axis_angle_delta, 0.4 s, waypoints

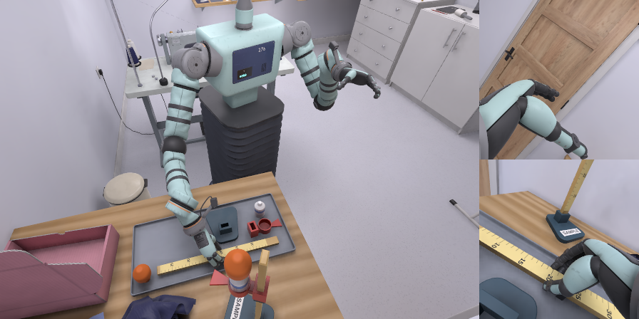R 553 -421 24, 9 34 -93, 96 -28 0, 20, tips 13 21 105, 18 53 106, 3 53 106. L 497 85 396, 61 -79 -4, -80 -61 -1, 81, tips 13 10 103, 18 -89 104, 3 -89 105. Base. Camera 870 -519 760, -61 35 -71, 51 86 -3

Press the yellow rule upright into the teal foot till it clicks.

right position: 0.0 0.0 -0.1; gripper: 0.4; thumb: 0.3 3.1 -1.0; index: -0.1 -1.5 -0.5; middle: 0.1 -1.5 -0.7
left position: 0.0 0.0 0.0
base: 0.0 0.0 0.0
